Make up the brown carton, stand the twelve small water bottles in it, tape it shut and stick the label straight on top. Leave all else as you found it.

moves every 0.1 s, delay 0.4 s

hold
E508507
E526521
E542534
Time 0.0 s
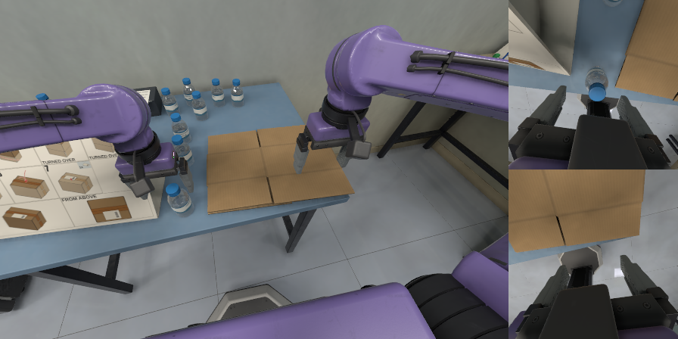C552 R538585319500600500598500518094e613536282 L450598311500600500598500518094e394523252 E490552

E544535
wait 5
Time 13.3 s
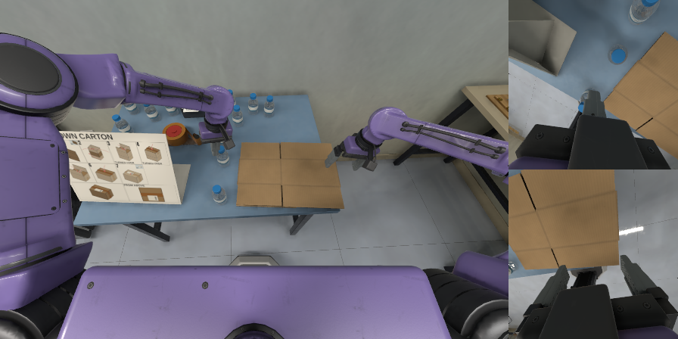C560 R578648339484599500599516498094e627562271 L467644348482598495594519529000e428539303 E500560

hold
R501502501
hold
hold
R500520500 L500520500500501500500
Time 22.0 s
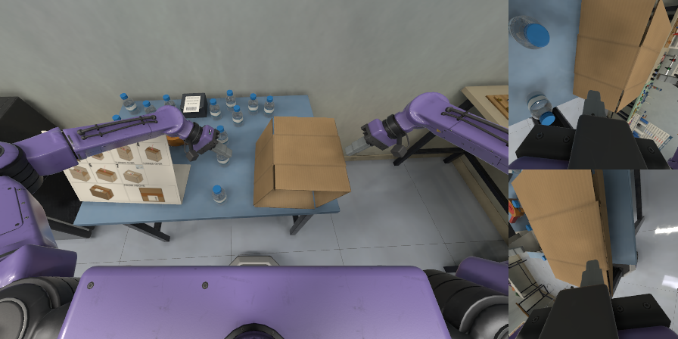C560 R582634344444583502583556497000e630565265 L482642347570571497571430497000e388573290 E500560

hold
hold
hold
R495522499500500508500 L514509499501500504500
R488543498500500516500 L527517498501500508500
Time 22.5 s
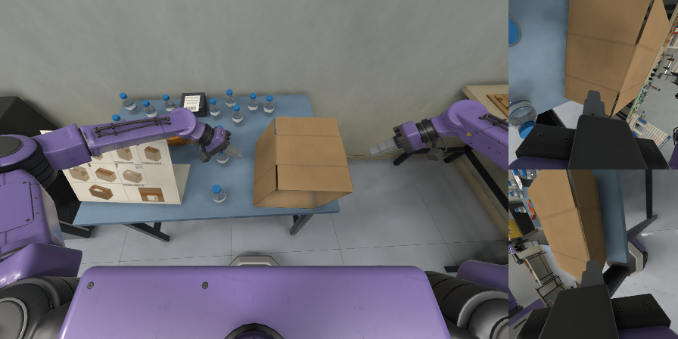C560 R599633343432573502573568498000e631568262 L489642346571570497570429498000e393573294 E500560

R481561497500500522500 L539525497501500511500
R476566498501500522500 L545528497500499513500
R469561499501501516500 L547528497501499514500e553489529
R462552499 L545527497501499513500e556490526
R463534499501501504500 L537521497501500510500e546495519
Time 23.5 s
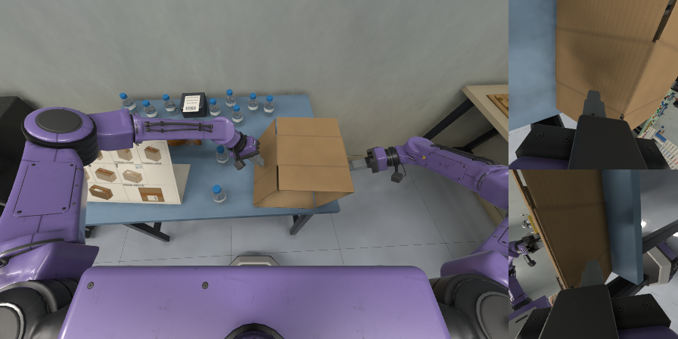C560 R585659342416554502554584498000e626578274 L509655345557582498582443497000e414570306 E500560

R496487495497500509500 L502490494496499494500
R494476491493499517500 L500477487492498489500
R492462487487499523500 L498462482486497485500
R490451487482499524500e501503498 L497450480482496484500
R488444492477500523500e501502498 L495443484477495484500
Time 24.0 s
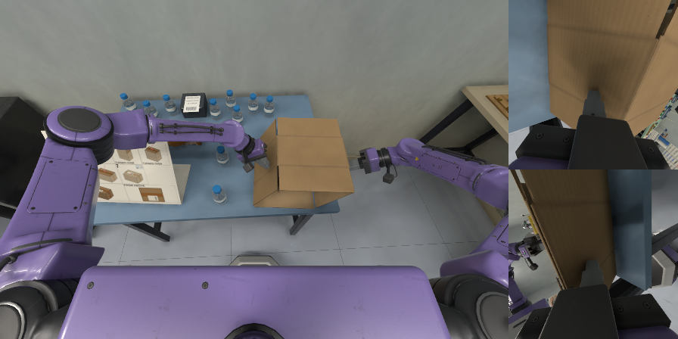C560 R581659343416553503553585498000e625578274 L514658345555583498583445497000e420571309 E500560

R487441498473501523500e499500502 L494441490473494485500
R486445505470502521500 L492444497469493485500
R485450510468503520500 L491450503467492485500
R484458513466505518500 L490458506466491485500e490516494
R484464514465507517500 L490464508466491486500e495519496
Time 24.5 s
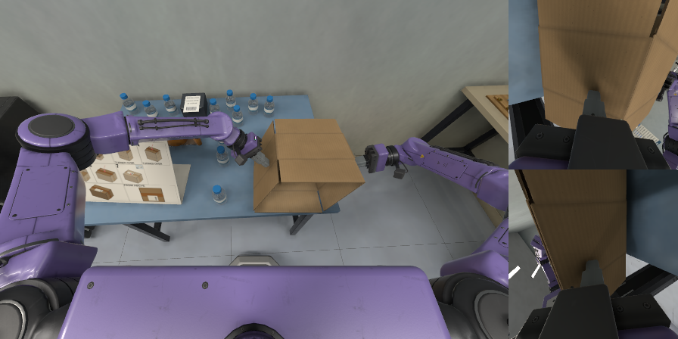C560 R579644339405530495530593481000e626579273 L513644339568572487573433513000e411572305 E500560

R483470514465509516500 L489470510466491487500
R484476514465510514500 L489476511466490488500
R484483515465512513500 L490483513465490489500
R485488517465513511500 L490489515465490489500
R485494519465515510500 L490495518466489490500
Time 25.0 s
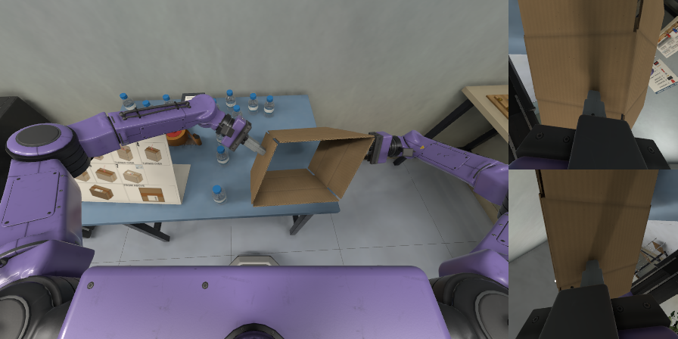C560 R574628343400505495507582443000e625579275 L509627340581550469558434548000e405575302 E500560

R485500522465515508500 L490500519466487491500
R485507525466515507500 L490506518467484492500
R485511529467513505500 L491511516468481492500
R486517533470511503500 L491517513470476492500
R487520536473509501500 L492521510473473493500e475523478
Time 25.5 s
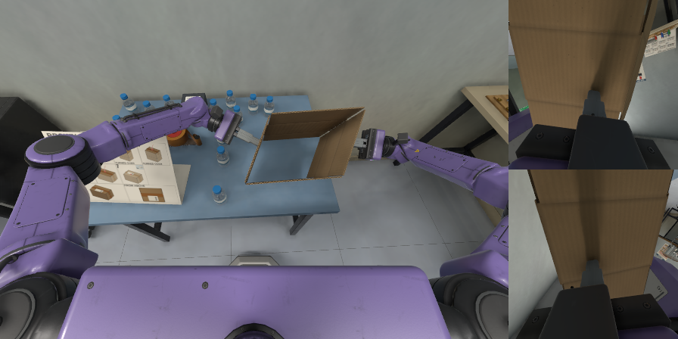C560 R569623349401491512485549414000e625579274 L505623345590524464543455579000e406582302 E500560

R487522536478508500500 L493523504478469493500e467524470
R487523535482507499500 L495523499483466494500e464525464
R486521532488506499500 L497521492489463495500
R486520528 L499519486493462497500
R484520525497498499500 L501520481496466499500
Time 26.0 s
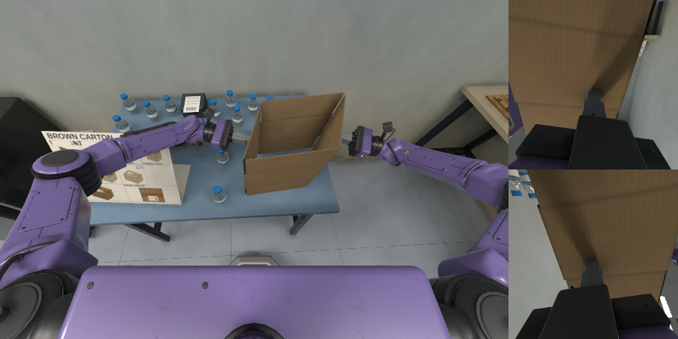C560 R564628360405495530469512406000e624579277 L501628351599504484516487598000e403590298 E500560

R484521522499492500500 L502521479498472501500
R486517515500491500500 L502517484499482501500
R491511509500493500500 L500511491
R500505504 L494504496500495500500
R509500501 L489498497500498500500
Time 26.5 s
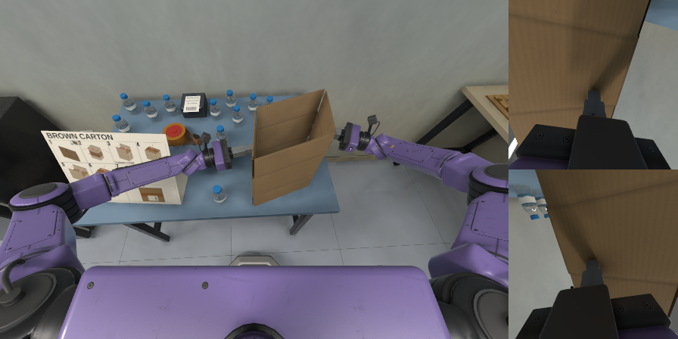C560 R560635371406500535465500406000e617582285 L500635348596498528472500596000e391600284 E500560

R518487501502498498500 L481486497502501502500
R523474500505495496500 L477474497504504505500
R519471499511490490500 L481471496510510511500
R512476497516484485500 L489476495515515516500
R505483495520480481500 L496483494519520521500
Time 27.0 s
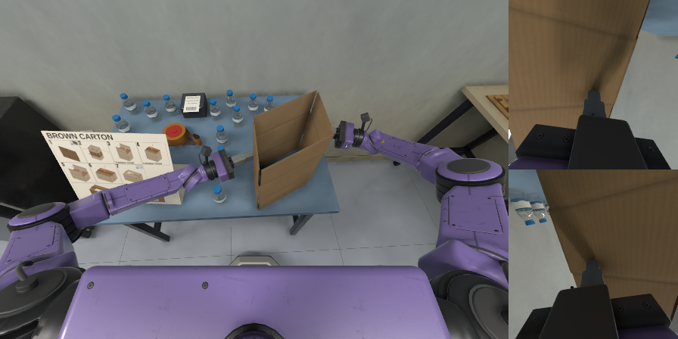C560 R559639374404500528472500404000e609588292 L499638344592500540460500592000e388607275 E500560

R500488495523478480500 L500488495520522523500
R498489495524477479500 L502489496521523525500
R497489495524477479500 L502490496521523525500
R497489494524477478500 L502490496522523525500
R498489495524477478500 L502490495522523525500e512453521
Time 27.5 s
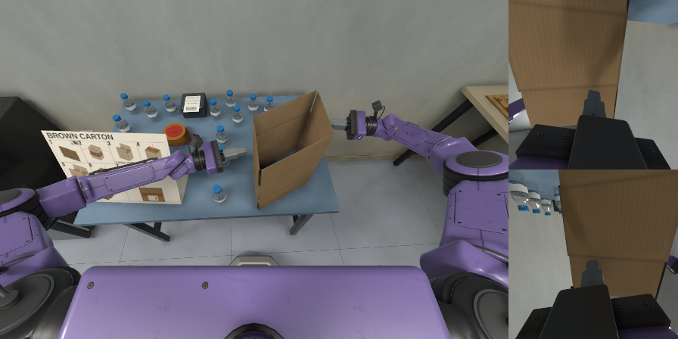C560 R565630374402511514488519403000e609583293 L494630343596509527476481595000e382593277 E500560

R499489496524477478500 L502490496522523526500e516454520
R499489496524476478500 L501490497521523526500
R499489497524476479500 L500490498521522526500
R500489497524476479500 L499490498521522525500
R500489498524477478500 L499489498522523525500
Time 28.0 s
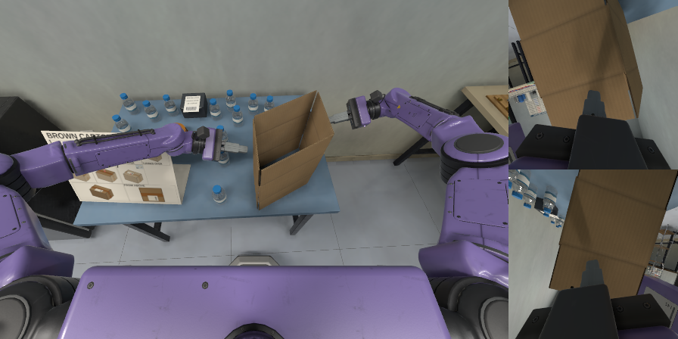C560 R564626372407536493524546415000e604576298 L495626341594535505513453587000e385576286 E500560

R500489498524477478500 L499489499522523525500
R501488499525477478500 L499489499522523525500
R502488500525477478500e502466492 L499489500522523525500
R502487501525477478500e503468491 L499488501521522525500
R502487501524477478500 L499487501522522525500
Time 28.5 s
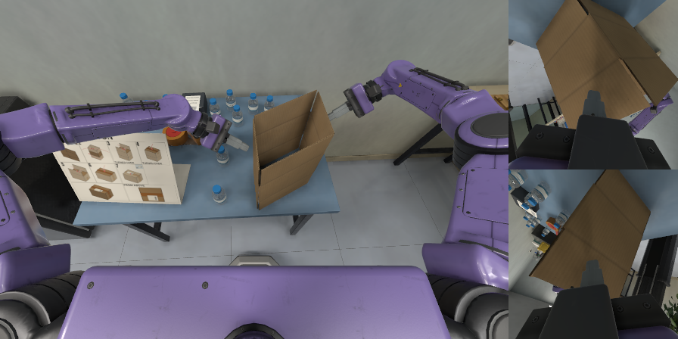C560 R563622371425563483560557444000e602565299 L495622340578563493552443563000e392559292 E500560

R501486502524477479500 L499487502522522525500e531463501
R501487502523478480500 L499487501521522524500
R500490501517483485500 L499490501515516518500
R500493501511489490500 L499494501509510511500
R500497500505495495500
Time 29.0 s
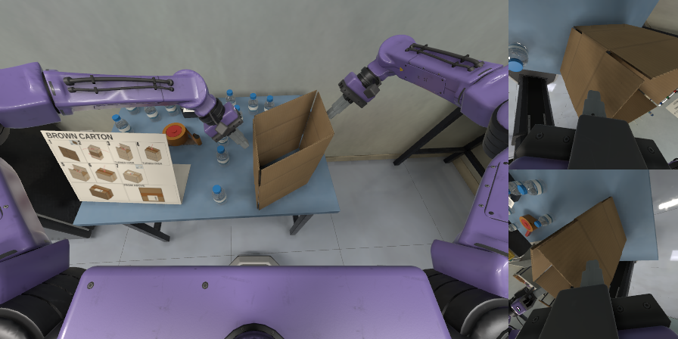C560 R564618371450586489586548482000e603553297 L495618340552585495583451528000e402543295 E500560

R500499501
hold
hold
R493500499500499500500 L509499498500499500500
R486500498500498500500 L517499497500497501500
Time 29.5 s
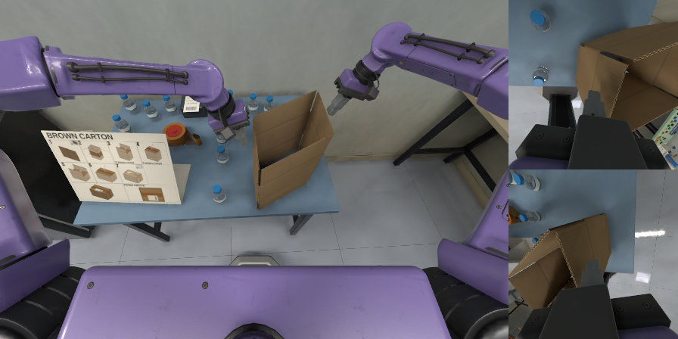C560 R564615371466594498594534506000e603545294 L495615340535594502593465506000e410535295 E500560

R478500496500495500500 L524499499500495501500
R475500493500492499500 L526500503500492502500
R474501488500488498500 L524501510500488502500
R474504483500484497500 L521503515500484502500
R474507479500482497500 L519507519500482502500e532496507
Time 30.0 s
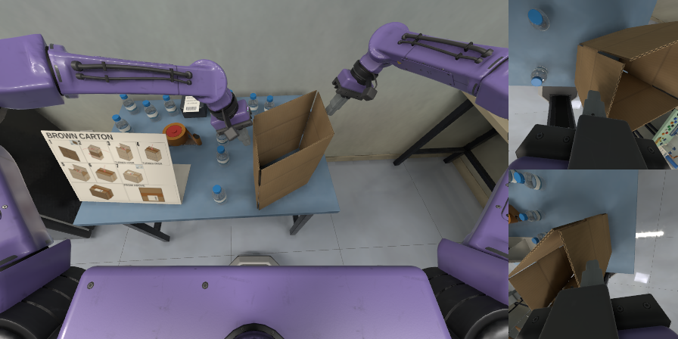C560 R562615371466594497594534507000e603545294 L497615340534594503594466507000e412534295 E500560

R474511477501482498500 L519510521500482502500e533500508
R473516479501486498500 L521516519500486503500e534506511
R473521482501491498500 L523521516500491503500e535510512
R475527486500495497500 L523527513500495503500
R478532489500498497500e492508509 L521532509499498503500
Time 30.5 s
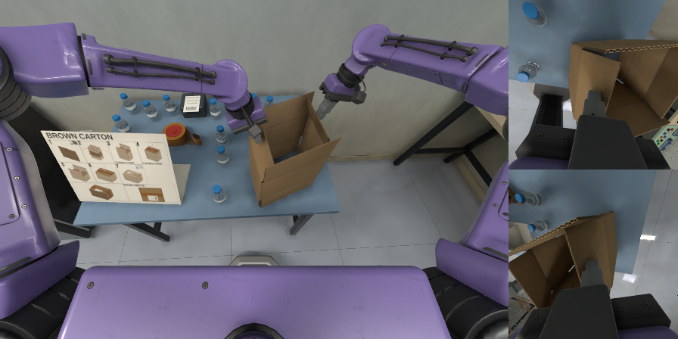C560 R553616367470595493592531523000e599543295 L505616344530595507592469523000e423531297 E500560

R483537493501498496500 L515536506499497503500
R488539497501496496500 L509539502499496504500
R495540502502494495500 L501540498498494505500
R502540506502492494500 L494540493498492506500
R508539510503491493500 L487538489497491507500e514508503
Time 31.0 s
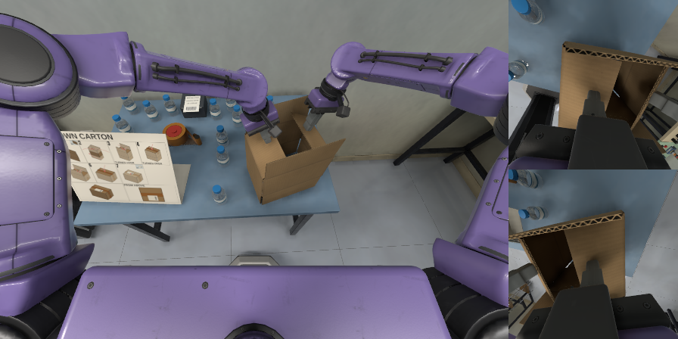C560 R544626361476597491591526533000e596544298 L513626349525597509591474533000e437535302 E500560

R514536514503491493500 L481536486496491507500
R520530517504492493500 L476531484496492508500
R523523516504494493500 L476522484496494507500
R516510511 L492498492
R505497503 L510472502
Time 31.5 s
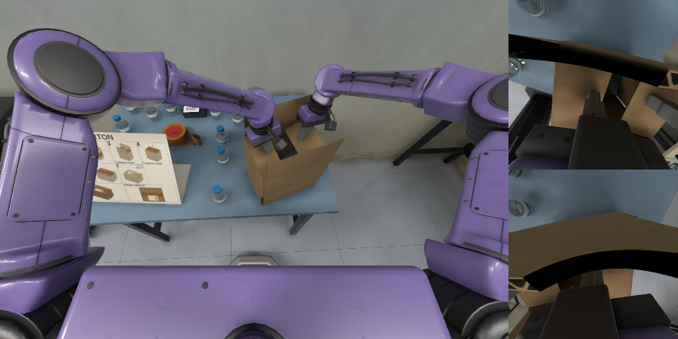C560 R543638362482598492589520540000e593548301 L513638348518598509589480540000e444538304 E500560

R495486497 L519448505499499502500e506483490
R489481494 L518433502e501476486
R488478492 L510426495e493469481
R488478491 L503421489e487465478
R489477492 L499421486500501501500e484464475
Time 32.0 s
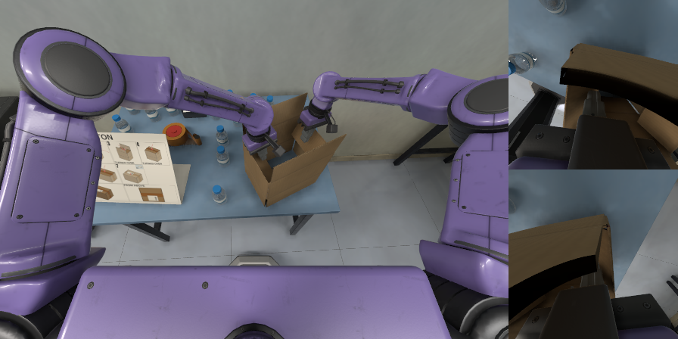C560 R548644366489599494588513547000e590552303 L510640345512599506588487546000e446538303 E500560

R492477492 L499420484501503501500e485466474
R493476492 L500421484503509503500e489469474
R494476492 L503421484505516505500e493472474
R495476492 L505423484508524508500e497476476
R496476493 L507427483510530510500
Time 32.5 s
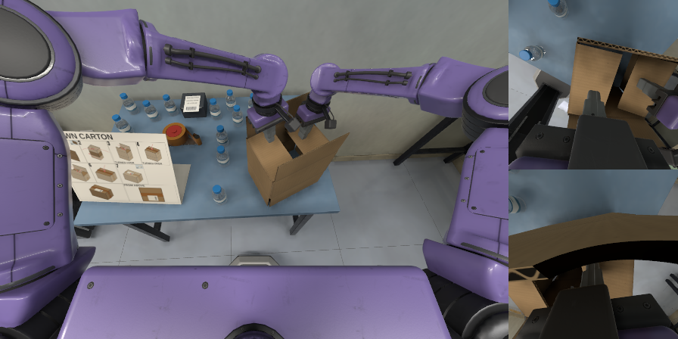C560 R544636363490599495588512547000e590546302 L513613343511599506587488547000e444527297 E500560

R497477493 L509436483512535511500
R497477494e504490493 L509446483513536511500
R497478493e504491493 L510458483513537511500
R496480494500500499540e502491494 L510469483513537510500
R493484495500500498540 L511481483514537510500
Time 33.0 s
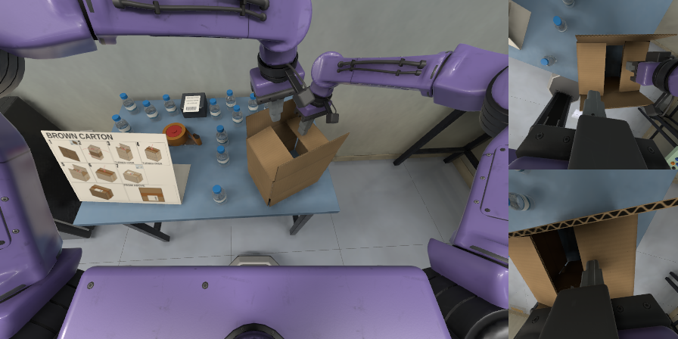C560 R542627361489599495588512547000e590541299 L514585337506599513597491524000e441517287 E500560

R489488497501500498540 L511491484514537510500e493497496
R486492498501500497540 L511502483515537510500e492499499
R485494498502500497540 L512512483515537510500e491502503
R483497499502500496523 L513523483515537509500
R481500500502500496500 L513533484516537509500
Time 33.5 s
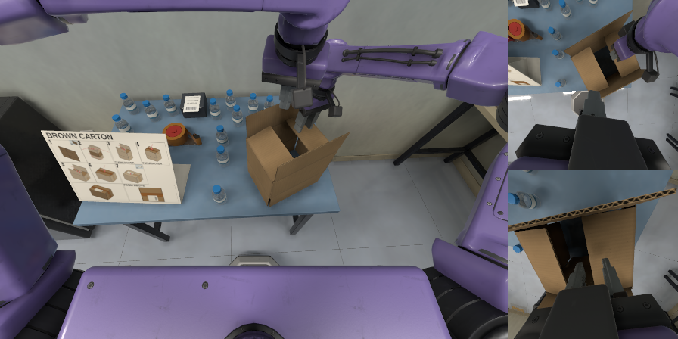C560 R540620358490599495588511547042e591537297 L518571331502596528597505477000e440512281 E500560

R478503501502500496500 L513545484516536508500e496509511
R477505502502500496500 L513555484516535508500e500512514
R475507501502500496500 L512565484515532507500e506514517
R476508502502500496500 L511567486513529506500e512515517
R482506501 L508553488509521504500e511512513
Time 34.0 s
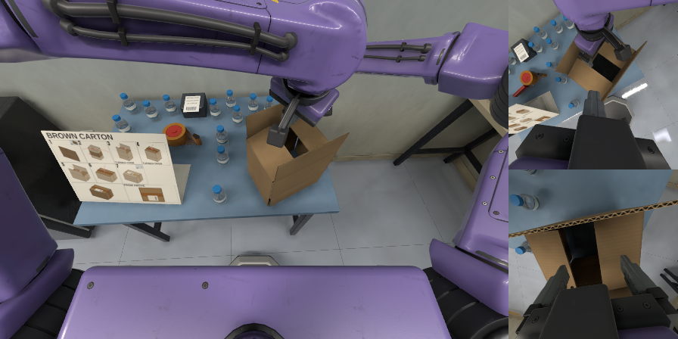C560 R534618358495600497588505547094e585534298 L523579325509589546571526435000e437513283 E500560

Le507507508
hold
L501505498501502500500
hold
hold
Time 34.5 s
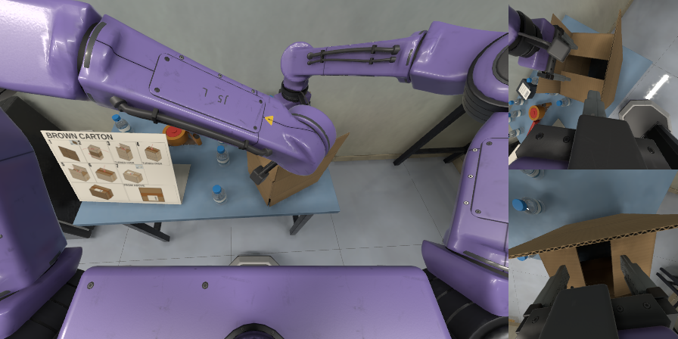C560 R527621358500600499588501547094e578534300 L526599320519582554545542421000e440517287 E500560

hold
R504514501 L504508500
R508527501501500500500 L507515499
R509540501 L508519498
R507543501e501519510 L506518500
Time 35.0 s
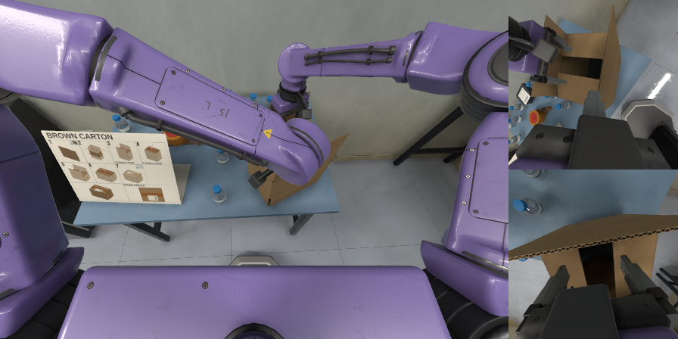C560 R526621358500600500588500547094e577534300 L527601320520581555542543420000e441518288 E500560

R504533501 L500512505
L494507511e494507507
R500509500 L490504517
L488505521
L487508523
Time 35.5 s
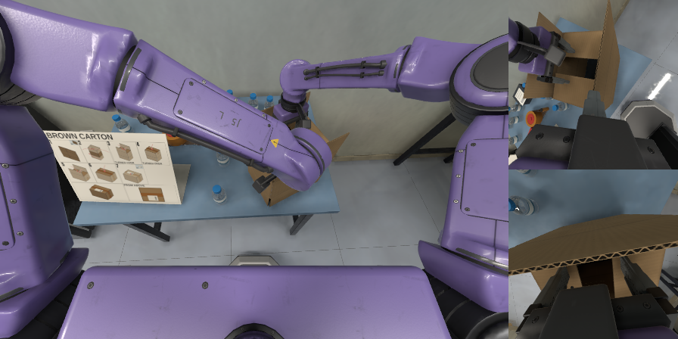C560 R528631359500600500588500547094e577538302 L529606319520581555542543420000e444519289 E500560

L486511524
L486516524
L487522524
L488528522e495517515
L490533519
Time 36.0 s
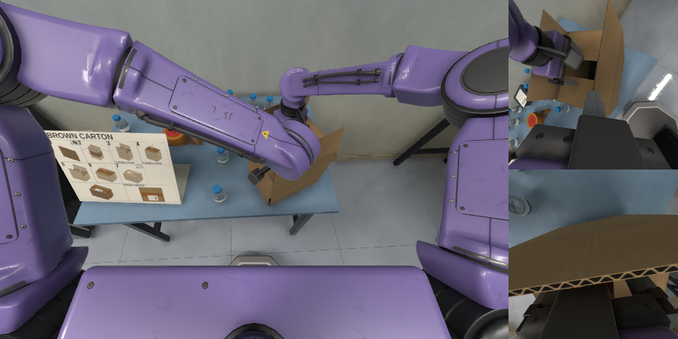C560 R528634359500600501588500547094e578540303 L526607326521581555542543420000e442521292 E500560

L491535516
R501498501 L492534513
R504481503 L495527508
R508462506 L496518506
R508445510502500500500 L498514504
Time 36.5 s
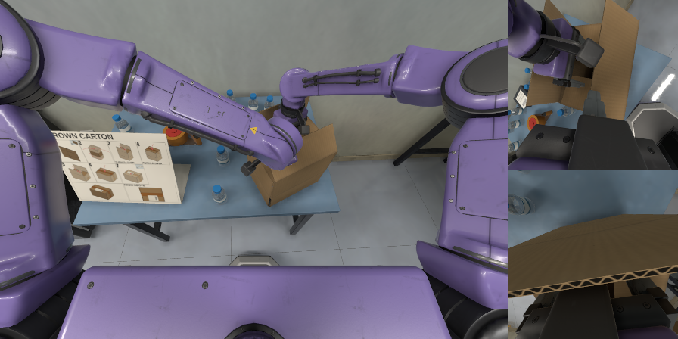C560 R528635359500600500588500547094e578540303 L522614334520581555543544421000e439525296 E500560

R506437513504500502462e510478485 L497515503
R500435518507500503500e508480486 L497518504
R495438524509500505500 L497520504
R489446532511500506500 L498522503
R485457539511500506500 L499521502
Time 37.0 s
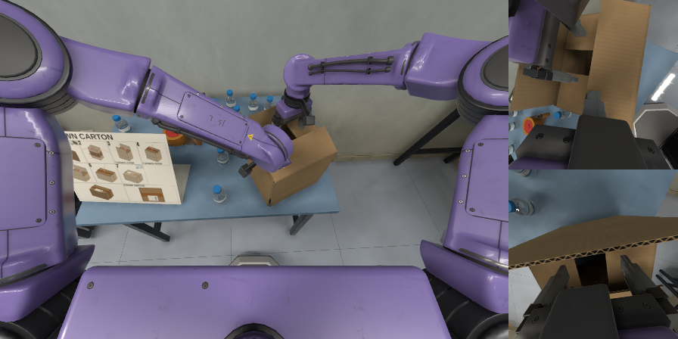C560 R530625360500600501588500547092e579537301 L520622337520581555542543420000e440530299 E500560

R480472547512500506500 L499516501e502511506
R479489550511500506500 L500511500
R484514539509500505500
R492532522
R498534508
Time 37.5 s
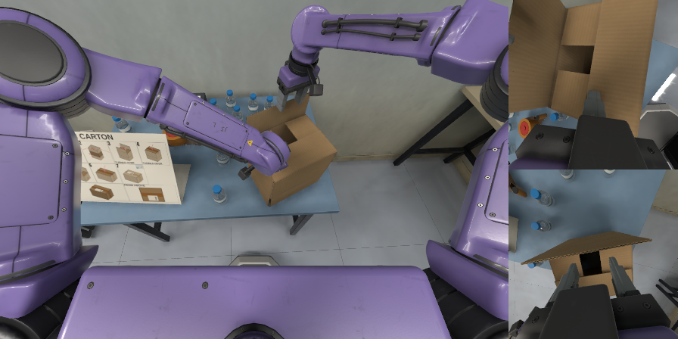C560 R527603372493599514588500547056e579531298 L519629338520581555543543421000e441534301 E500560

R501524502
R501512500
hold
hold
hold
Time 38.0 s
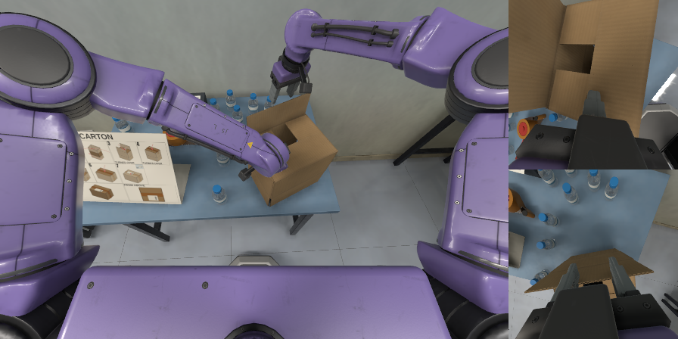C560 R523609381489597521588500547056e575536302 L519630338520581555543543421000e441534302 E500560

hold
hold
hold
R501501502
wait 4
R504503496500499500500e508501499
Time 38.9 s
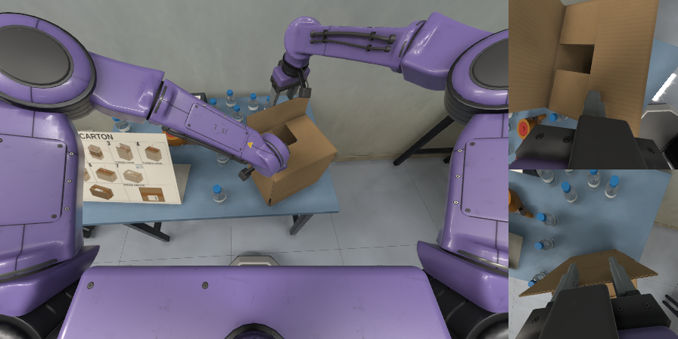C560 R523611382488597522588500547056e575537302 L519630338520581555542543421000e441534302 E500560

R507505492
R511505486
R512502482
R513502479
R513503478
R514505477
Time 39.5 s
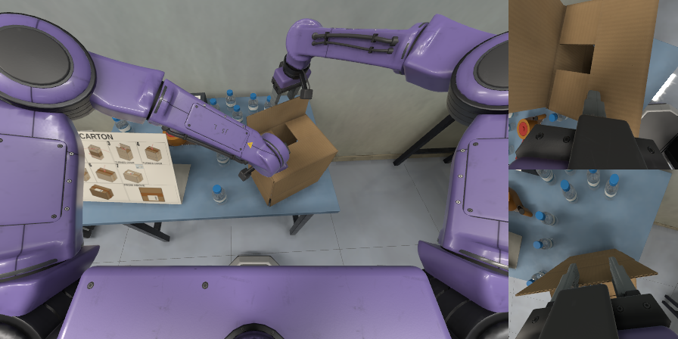C560 R524612380488597522588500547056e577537302 L519630338520581555543543421000e441534302 E500560

R514507475
R514512474
R513517473
R513523475e517500492
R512527478e515503495
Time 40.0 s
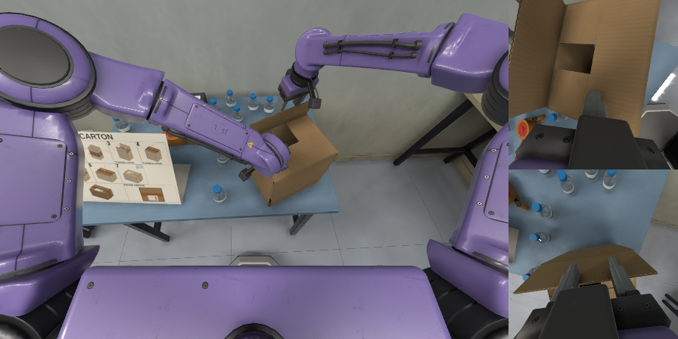C560 R529613373488597523588500547056e583533298 L519630338521581555542543420000e441534302 E500560

R511531481
R509534485
R506537489499499499500
R503537493
R502530497
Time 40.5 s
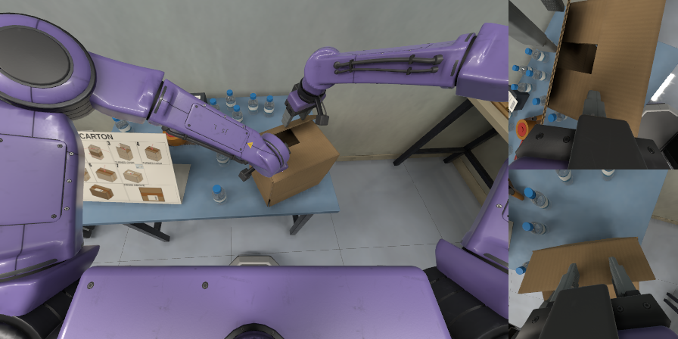C560 R533618365488597523588500547056e589531294 L519630338521581555542543420000e441534302 E500560

hold
hold
R500504500
R499492503
R497479506e502496496
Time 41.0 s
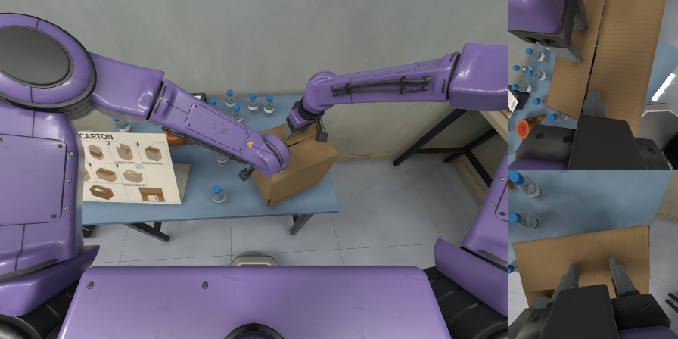C560 R535630361488597522588500548056e591534295 L519630338521581555543543420000e441534302 E500560

R494467512
R491463518 L499501500
R487465525 L501486496
R485468528 L503469492
R487464523 L508456484
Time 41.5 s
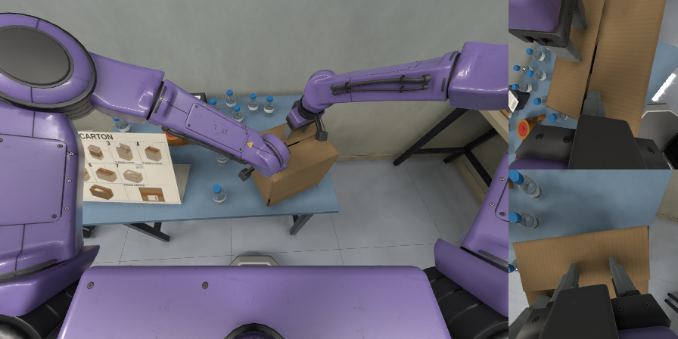C560 R535626362488597522588500548056e591533295 L519630338521581555543543421000e441534302 E500560

R491459514 L511452478e496473482
R496465505 L511449479e493475482
L508449486e489479484
L504460493
hold
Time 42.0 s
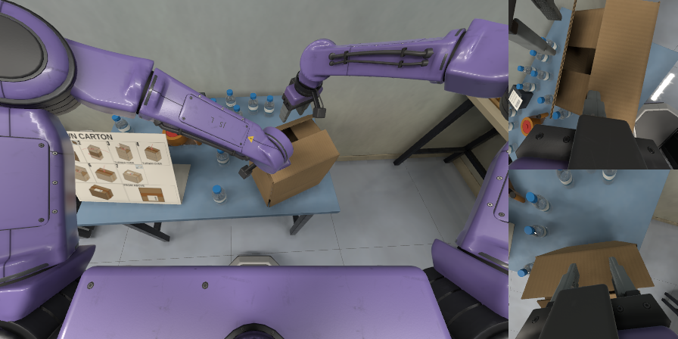C560 R531615369488597521588500548056e587532295 L520622335520581555543543420000e440530298 E500560

hold
hold
L500499500
hold
hold
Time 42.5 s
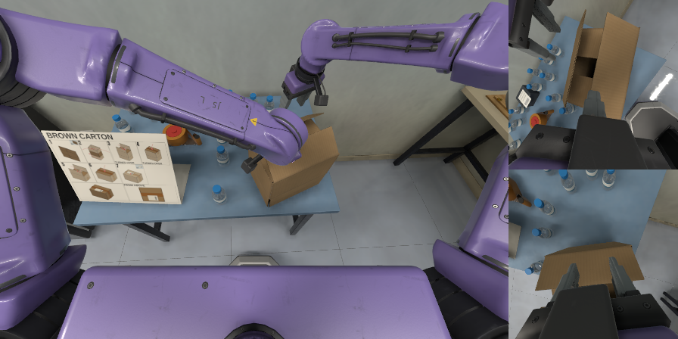C560 R530607370488597522588500548056e586530295 L522607331520581555543543420000e438523293 E500560

hold
hold
R499500499 L499500501
hold
hold
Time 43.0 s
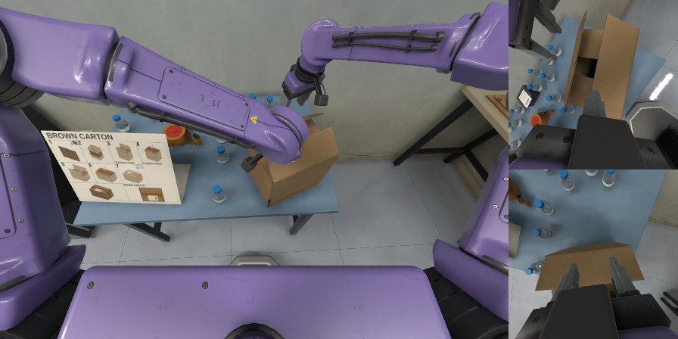C560 R530607370488597522588500548056e586530295 L522606331520581555543543420000e437522293 E500560

hold
R500500500
hold
hold
R499497494498497498500 L477499497493492497500
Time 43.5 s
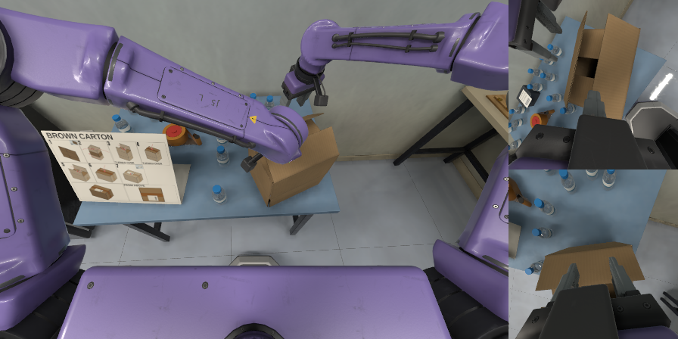C560 R530607370488597522588500548056e586530294 L522606332520581555543543420000e437522293 E500560

R498495488496494496500 L453498495487483493500e456499492
R497493482494491495500 L431496494481476490500e435500486
R495492479493489494500 L421495492479472489500e425505482
R494491478493489493500 L418495492477471488500
R495491478492489493500 L418495491477471489500
R497491478492489493500e495497500 L420495492477471489500e424520466
R498492478492489493500 L420495491477470489500e428525462
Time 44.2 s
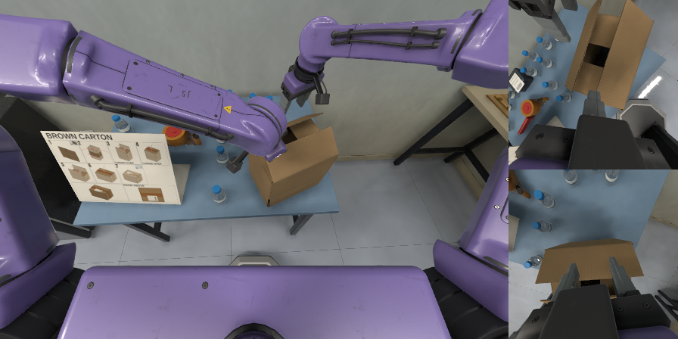C560 R529606367490598518585499553056e585529294 L510605331518586548557531424000e428522291 E500560

R497492478492489494500 L421495491476470489500e432530459
R496492478492489493500 L421495490476470489500e438534456
R496491478492489494500 L423496490476471489500
R497491478493489493500 L424496489477472489500
R498491478493488493500 L422497489480476490500
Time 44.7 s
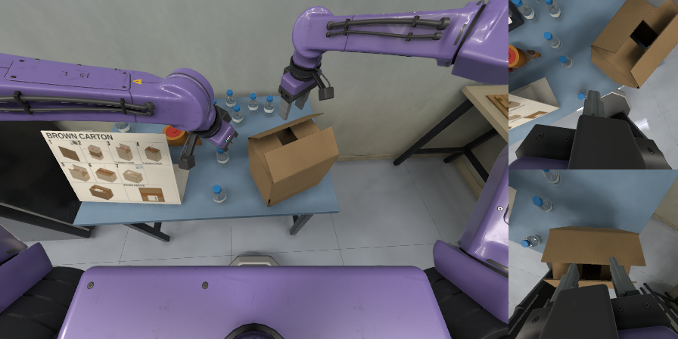C560 R528603359497600508576497565056e584528294 L480603328517594528584501445000e399527281 E500560

R498491478492488493500 L420497489483479492500
R497491478492489493500 L419498488486483493500e465559454
R497491479493489494500 L423500488487485495500e472561460
R498493485495492495500 L442501490
R499496491 L464502494494494499500
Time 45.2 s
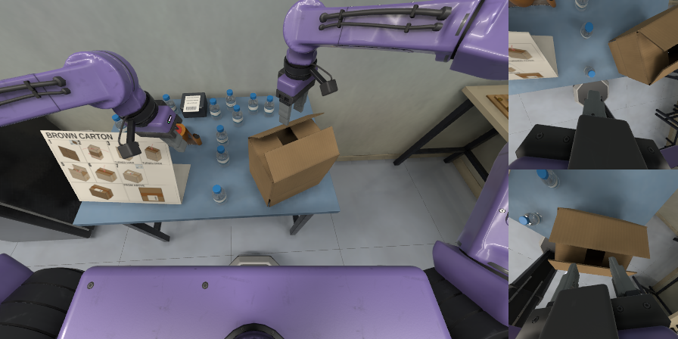C560 R527600351505600499566498575056e581526293 L452601325525597509596477481000e379540264 E500560

L484501497497497500500
hold
R502500500499500500500
hold
hold
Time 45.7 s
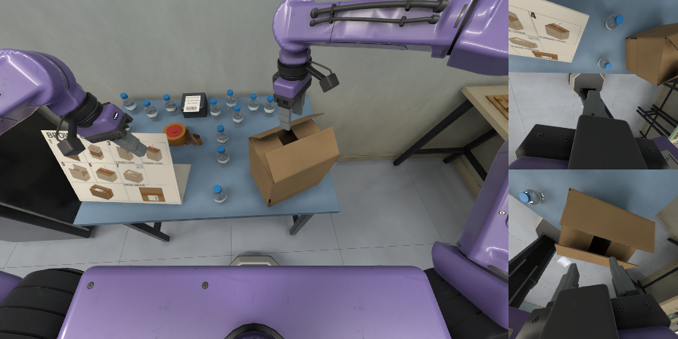C560 R527597345512599493557499582056e579524292 L429602321530595501595470499000e369560250 E500560

hold
B499500501
B493500511
B482500529
R499499498 L499499497 B470499548
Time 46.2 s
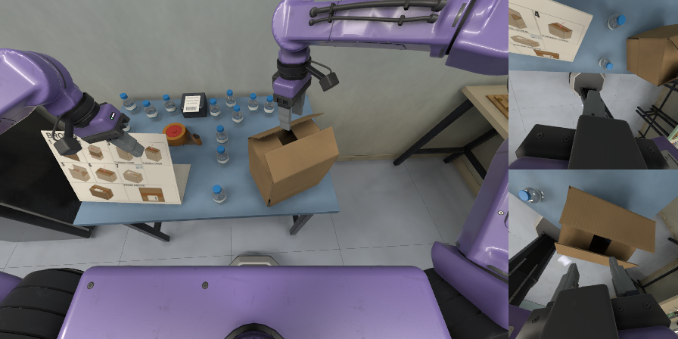C560 R526597345513599492557500582056e578524292 L428602321530595500595470500000e369561250 E500560

R496497494 B464498557
B466498555
B474499540
B488500519
R506504508 L505502508 B503500509
